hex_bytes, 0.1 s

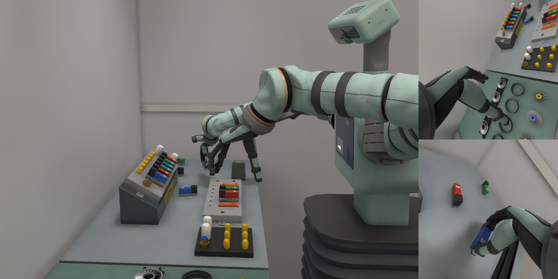R -19 478 1657, -1 100 1, -21 -1 98, 61, tips 13 3 105, 17 77 106, 3 77 105. L 53 251 787, 0 100 0, 84 0 -55, 81, tips 13 10 103, 18 -89 104, 3 -90 105. Base. Camera 549, 0 22 97, 100 0 0

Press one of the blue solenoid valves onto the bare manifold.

7F97407D58028047126B3800800800800800800800800800800800800800800800000800800800800800800800800800800800800
